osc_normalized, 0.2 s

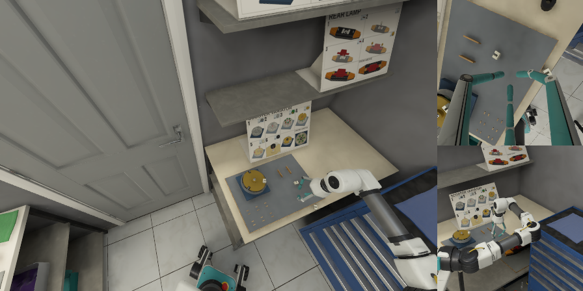R 625 -257 64, 16 13 -98, -77 -61 -20, 32, tips 0 -22 200, 19 12 200, -19 11 200. Base. Camera 183 18 920, 53 23 -82, 39 -92 -1

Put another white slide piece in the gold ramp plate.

[0.127, 0.044, -0.044, 0.003, 0.005, -0.163, 0.64, 0.000, 0.000, 0.000, 0.000, 0.000, 0.000, 0.000, 0.000, 0.000, 0.000, 0.000, 0.000]
